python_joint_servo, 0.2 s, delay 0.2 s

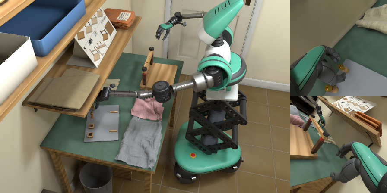R joints 74 96 -78 91 165 -55 -92, 478 -415 163, 31 40 -86, 52 69 51, 52, tips 15 13 124, 24 81 125, 6 81 125, -10 40 66, -22 39 60. L joints 87 32 -86 33 105 -34 -25, 768 324 50, 17 -4 -98, -95 26 -17, 41, tips 15 -19 125, 23 -75 125, 6 -75 125, -10 -40 66, -21 -39 60. Torso joints 198. Base. Camera 133 1469 1286, 18 -72 -67, -97 -25 0
right.servo_j([1.285, 1.680, -1.355, 1.585, 2.880, -0.968, -1.611])
right.gripper.move(0.052)
right.move_thumb(0.015, 0.013, 0.124)
right.move_index(0.024, 0.081, 0.125)
right.move_middle(0.006, 0.081, 0.125)
right.move_ring(-0.010, 0.040, 0.066)
right.move_little(-0.022, 0.039, 0.060)
left.servo_j([1.516, 0.559, -1.504, 0.582, 1.826, -0.588, -0.443])
left.gripper.move(0.041)
left.move_thumb(0.015, -0.019, 0.125)
left.move_index(0.023, -0.075, 0.125)
left.move_middle(0.006, -0.075, 0.125)
left.move_ring(-0.010, -0.040, 0.066)
left.move_little(-0.021, -0.039, 0.060)
torso.move(0.198)
base.move(0.000, 0.000, 0.000)

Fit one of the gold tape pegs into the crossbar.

left.gripper.move(0.027)
left.move_thumb(0.015, -0.027, 0.125)
left.move_index(0.023, -0.068, 0.125)
left.move_middle(0.006, -0.066, 0.125)
